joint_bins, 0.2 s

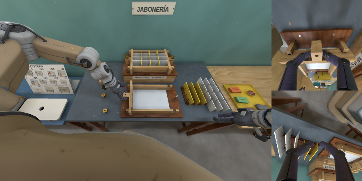R joints 66 79 -74 128 -67 -12 9, 330 -363 132, 28 19 -94, -58 82 0, 16, tips 0 -16 146, 0 16 147. L joints 90 41 -115 114 -43 -8 -8, 354 158 87, 10 -39 -91, 97 25 0, 23, tips 0 20 145, 0 -20 145. Torso joints 588. Base. Head 15 57. Camera 84 17 604, 52 14 -84, 26 -97 0

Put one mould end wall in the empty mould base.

129 128 128 129 127 129 129 31 128 128 128 128 128 128 129 124 120 125 134 126 128 17 128 128 128 128 128 128 127 128 128 128 128 128
